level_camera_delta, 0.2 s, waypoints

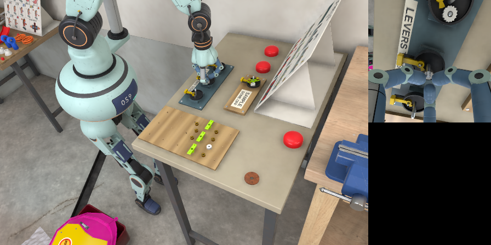R -22 712 884, 0 100 0, 71 0 -71, 11, tips 0 -15 131, 11 6 131, -11 7 131. Base. Camera 744, -11 72 68, 99 16 0

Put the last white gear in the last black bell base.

R500483498500500500513t500494501i506504502m493504502 B500500500
